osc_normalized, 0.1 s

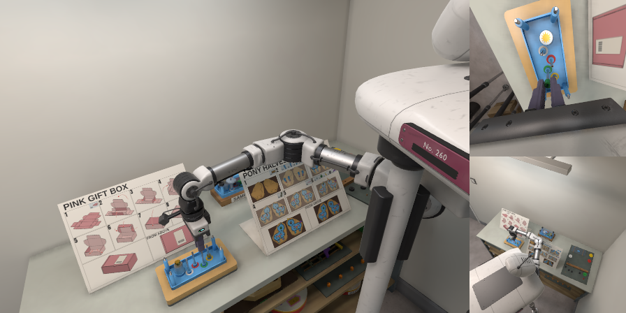R 332 587 113, 0 0 -100, 88 47 0, 12. Base. Camera -270 436 730, 89 2 -46, -3 -100 -9

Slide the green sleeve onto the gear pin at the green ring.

[0.001, 0.000, -0.005, 0.000, 0.000, 0.000, 0.99, 0.000, 0.000, 0.000]
